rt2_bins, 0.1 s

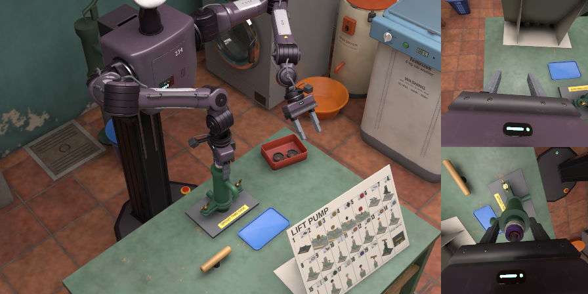R 433 -90 215, 0 -1 -100, -91 42 0, 65. L 554 236 210, 68 -19 -70, -27 -96 0, 57. Base. Camera 1274 -976 1547, -48 51 -71, 74 67 -3

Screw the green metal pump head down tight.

0 128 128 128 128 129 88 142 128 128 128 128 128 128 123 128 128 128
